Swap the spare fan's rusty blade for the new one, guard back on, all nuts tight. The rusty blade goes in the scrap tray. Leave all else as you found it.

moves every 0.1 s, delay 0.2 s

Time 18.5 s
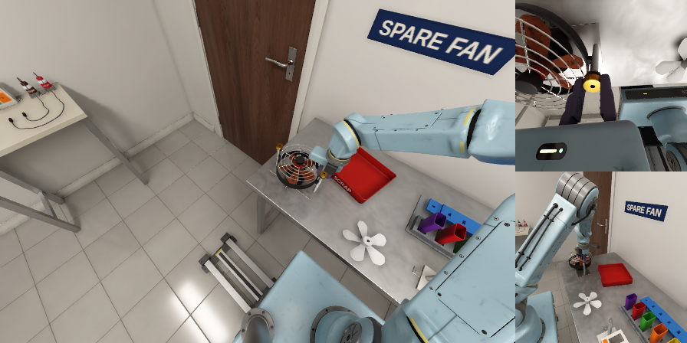C556 R565634337501600500595499469023e603541278

hold
R502500499500500500510
R504500498500504500509
R502501496500523501500e480483494
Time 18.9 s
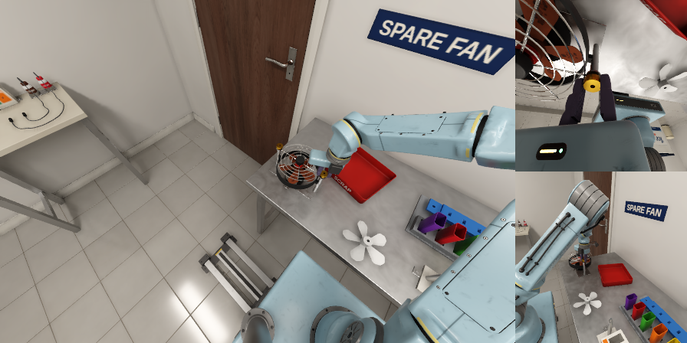C556 R565634337500600500597499475023e605542279

R498501495500543500500e459472492
R494498495501552499500e461476493
R495499496500554500500e474486495
R495500497500555501500
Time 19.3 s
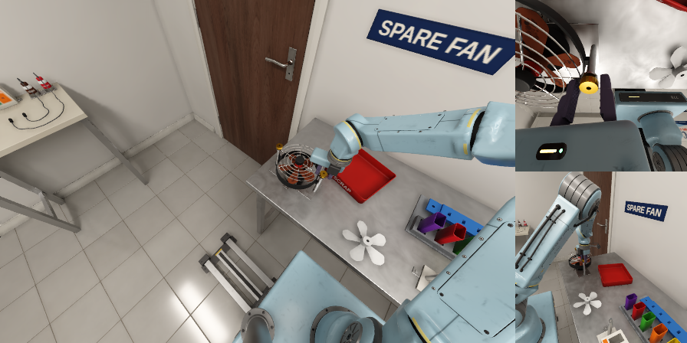C556 R566634336501600500578499437032e593534276

R493500498500554500500
R493499499500554499500
R492500500500554500500
R492500502500553500500
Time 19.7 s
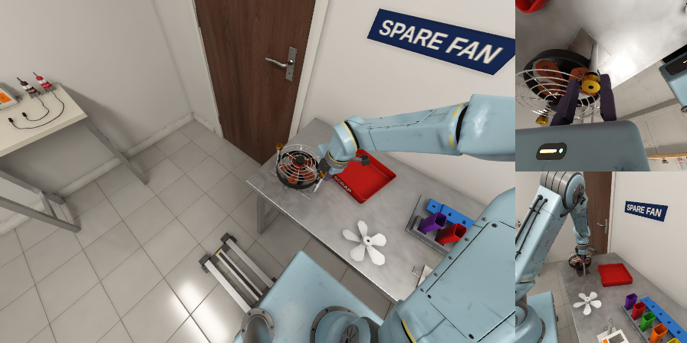C556 R563634334500600500506500400032e583530275

R494500503499555500500
R494500505499556500500
R495500506500556500500
R496500507500556500500
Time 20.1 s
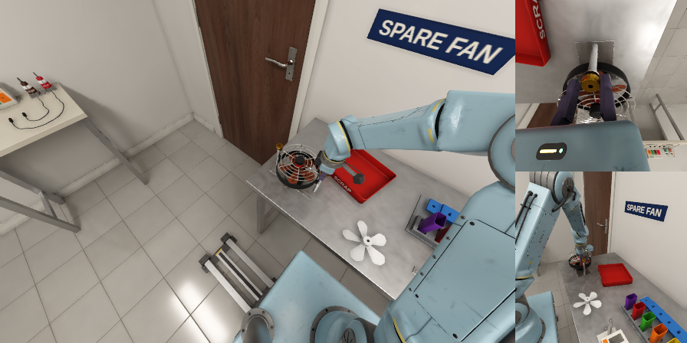C556 R560634336500600500424500435032e575529276

R498500507500557500500
R500500508499558500500
R502500508499560500500
R503500507499559500500
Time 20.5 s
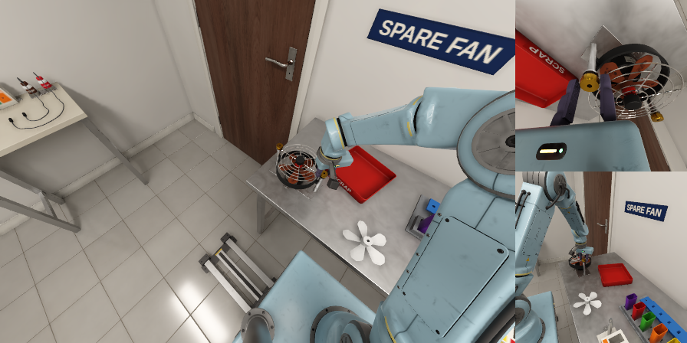C556 R559634338500600500400500505032e567528278

R505500507500559500500
R506500506500558500500
R507500504500559500500
R507500502499558500500
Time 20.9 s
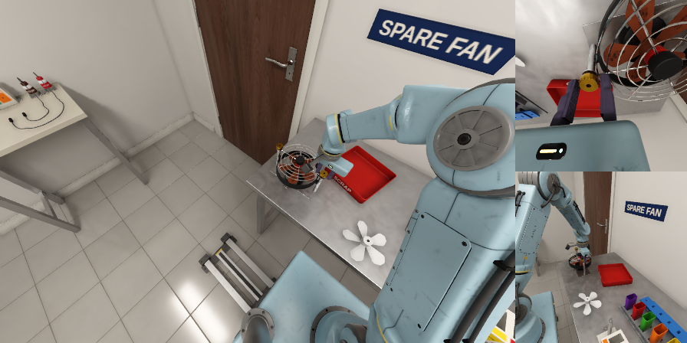C556 R561634342500600500451500587032e561529280

R506500500499547500500
R505500499500535500468
R502500498500518500500
R499500497500502500500
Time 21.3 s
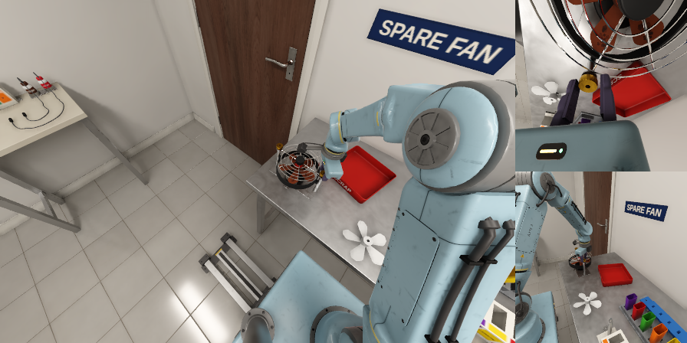C556 R563634342500600500515500599032e556529280

R497500499501476500500
R496500502501452500500
R495499501501441500500
R495499500501440500500
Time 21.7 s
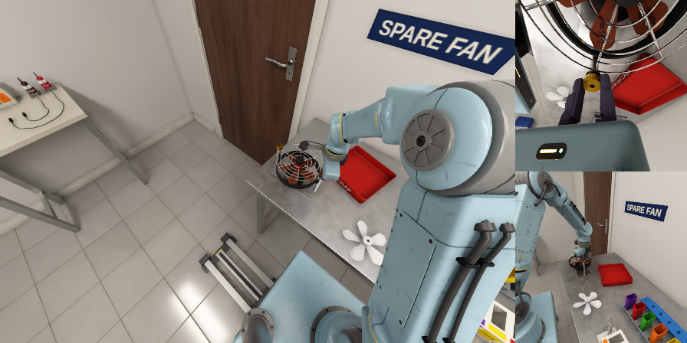C556 R563634341500600499501501600023e558529279

R495499498501439500500
R496499497501439500500
R497499497501439501500
R499499496501440501500
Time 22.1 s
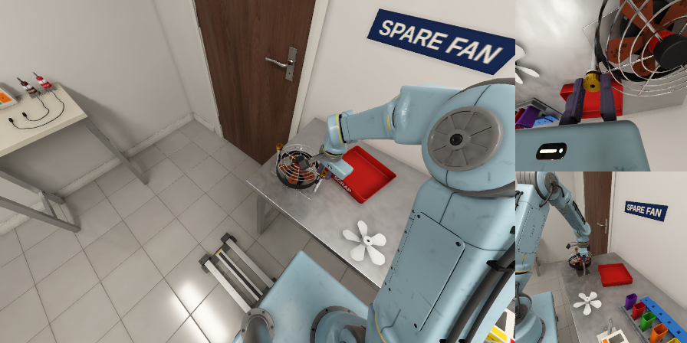C556 R560634339501600499423501564023e564528278

R500498496501439501500
R501498496501440500500
R503498496501440500500
R504498497501442501500
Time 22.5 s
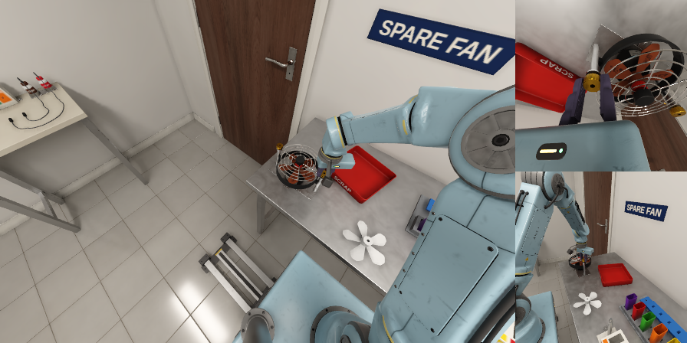C556 R560633337501600499405500470023e571528277

R505498498501443501500
R505498498501443501500
R506498500501444501500e524504498
R506498500501444501500e524505499
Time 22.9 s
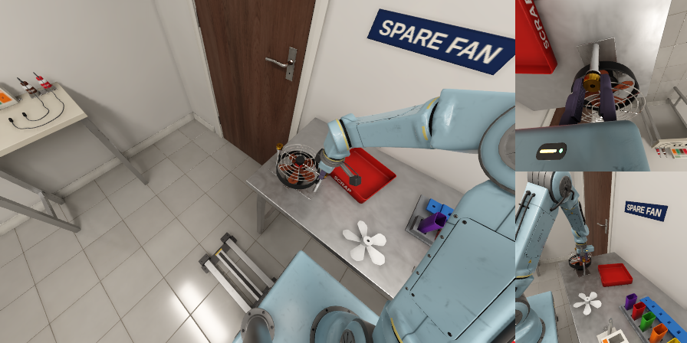C556 R561633335500600499460500408023e579529276

R506497502501443501500e523506499
R506497503501445500500
R505497504501445500500
R505497505501446501500
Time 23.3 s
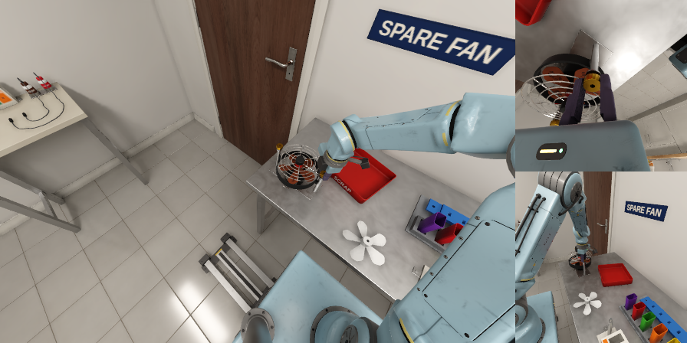C556 R564633335500600499541499409023e588532276

R504497505501446501500
R503497506501445501500e522512502
R502497505501451501500e531519504
R501496504501471501500e524515503
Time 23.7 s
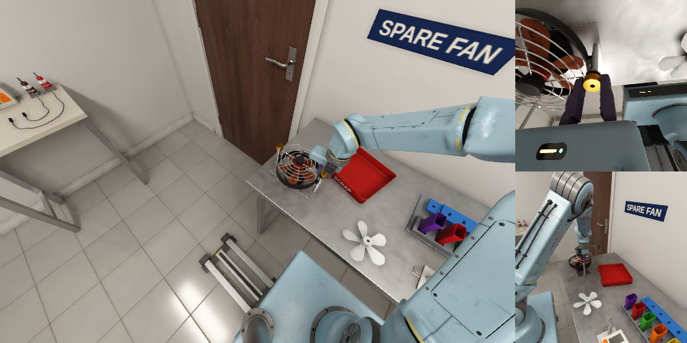C556 R565633336501600499591499457023e597536277

hold
hold
R500500500500500500500
R500497500
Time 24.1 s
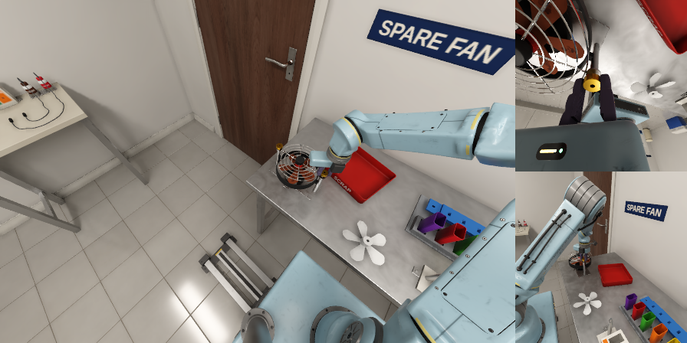C556 R565632338500600500600500492023e603540278

R500492500
R500484500
R501480499500503500500
R507483492500521500500
